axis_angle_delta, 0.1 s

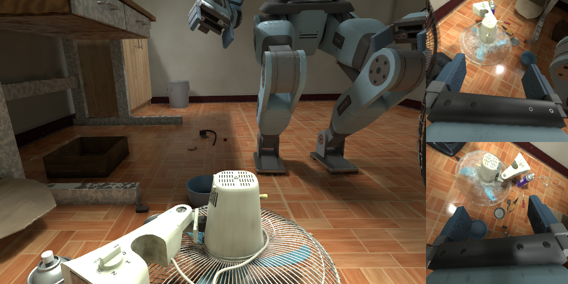R 304 -389 544, 76 6 -65, 41 -81 42, 94. L 420 27 503, 32 -85 -42, -93 -36 3, 94. Camera 1040 -376 471, -95 -2 -30, -2 100 -2

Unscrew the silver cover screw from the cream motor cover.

right gripper: 5.4
